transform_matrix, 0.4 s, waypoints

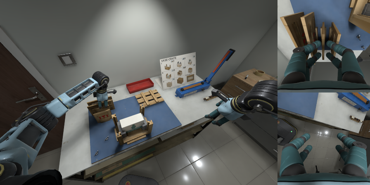R 432 -312 311, 37 -7 -93, 67 -67 32, 67, tips 18 -42 131, 19 41 131, -19 42 131, -19 -41 131. L 505 318 156, -10 18 -98, -87 -50 0, 12, tips 19 14 131, 19 -14 131, -19 -14 131, -19 14 131. Base. Camera 133 11 712, 68 10 -72, 14 -99 0
right matrix: 0.646 0.670 0.367 0.432 0.738 -0.671 -0.075 -0.312 0.196 0.319 -0.927 0.311; gripper: 0.067; thumb: 0.018 -0.042 0.131; index: 0.019 0.041 0.131; middle: -0.019 0.042 0.131; ring: -0.019 -0.041 0.131
left matrix: 0.487 -0.867 -0.103 0.505 -0.848 -0.498 0.181 0.318 -0.208 0.000 -0.978 0.156; gripper: 0.012; thumb: 0.019 0.014 0.131; index: 0.019 -0.014 0.131; middle: -0.019 -0.014 0.131; ring: -0.019 0.014 0.131
base: 0.000 0.000 0.000

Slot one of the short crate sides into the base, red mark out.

right matrix: 0.646 0.670 0.367 0.433 0.738 -0.670 -0.075 -0.312 0.196 0.320 -0.927 0.311; index: 0.019 0.042 0.131; middle: -0.019 0.043 0.131; ring: -0.019 -0.042 0.131
left matrix: 0.487 -0.867 -0.104 0.505 -0.848 -0.498 0.181 0.319 -0.209 0.000 -0.978 0.132; thumb: 0.019 0.015 0.131
